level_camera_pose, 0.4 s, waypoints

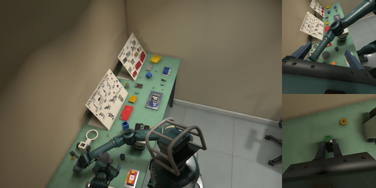R -478 1409 617, -51 85 13, 27 1 96, 22. L -192 1079 516, 10 52 85, 76 51 -41, 110. Base. Camera 1451, -2 74 67, 100 3 0
R380852404449585513527501596022 L452770379510552585576551459110 B500500500

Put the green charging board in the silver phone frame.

R386832411449585514527501596016
